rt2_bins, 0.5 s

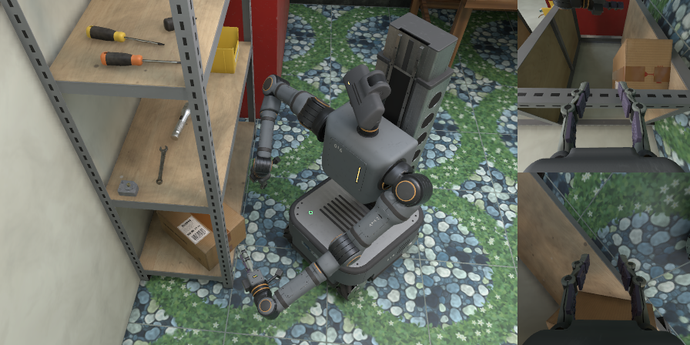R 201 -388 238, -16 -35 -92, -1 93 -36, 50. L 496 -108 319, -26 -96 -2, -4 3 -100, 51. Camera 940 591 1812, -38 -50 -78, -78 63 -2

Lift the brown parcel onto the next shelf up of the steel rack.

0 128 128 93 128 128 128 135 128 128 93 128 128 128 133
